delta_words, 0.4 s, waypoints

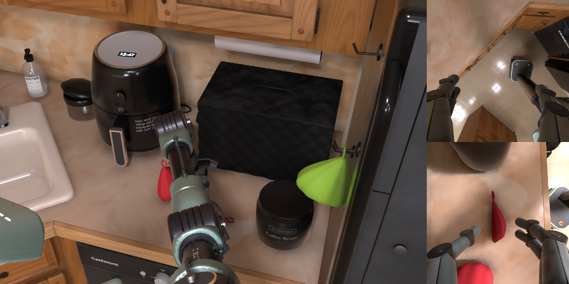R -31 953 898, 28 96 -9, -29 0 -96, 59, tips 0 -39 146, 12 37 146, -12 37 146. L -776 437 208, 0 100 0, 88 0 47, 126, tips 0 75 145, 12 -74 147, -12 -74 147. Camera 1027, 0 64 76, 100 0 0

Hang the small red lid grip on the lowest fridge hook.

R right 3 down 49 tipaway 0 close 6t500504499i500496500m500496500 L right 0
